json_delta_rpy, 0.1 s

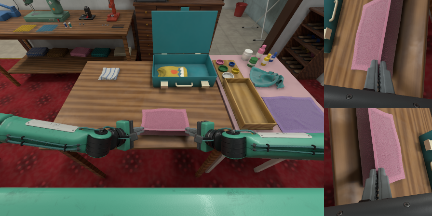R 436 -118 81, 58 53 -61, 72 1 69, 3. L 439 95 82, 58 -51 -63, -74 -1 -68, 3. Base. Head 0 52. Camera 130 0 634, 62 0 -79, 0 -100 0

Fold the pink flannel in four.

{"right": {"position": {"x": 7.6, "y": 0.1, "z": 7.7}, "rotation": {"roll": -0.3, "pitch": 4.1, "yaw": 0.2}}, "left": {"position": {"x": 7.0, "y": 0.4, "z": 7.7}, "rotation": {"roll": 0.0, "pitch": 3.6, "yaw": 0.0}, "grip": 0.01}}
